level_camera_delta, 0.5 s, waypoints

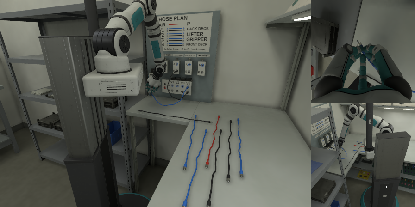R -54 409 1300, -34 82 46, 33 56 -76, 11, tips 0 -13 147, 12 -4 147, 8 11 147, -8 11 147, -12 -4 147. Base. Camera 530, -1 37 93, 100 2 0

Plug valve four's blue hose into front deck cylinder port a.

R559436487496534525489t500501500i500501500m492497496r507498497l500500500 B500500500
